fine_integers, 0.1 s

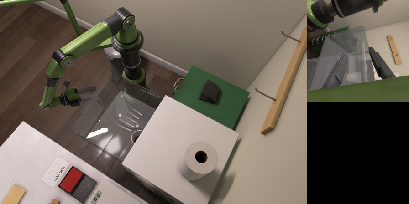R 214 -222 180, -12 98 -17, -2 17 98, 60. Camera 801 -51 1225, -40 9 -91, 24 97 -1
21391,-22153,18046,1438,-23441,-19657,5959

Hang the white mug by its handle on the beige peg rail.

21519,-24805,18224,1652,-24933,-17897,5958
